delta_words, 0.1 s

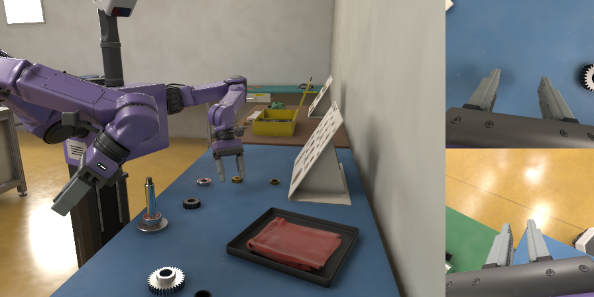R -301 263 593, -66 71 -24, -34 0 94, 24. L 23 403 1095, 15 91 -40, -93 0 -37, 60. Base. Camera 466, -1 27 96, 100 2 0

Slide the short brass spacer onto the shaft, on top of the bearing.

R right 0 L right 58 down 6 away 36 tipnear 4 ccw 4 tipright 2 B500500500
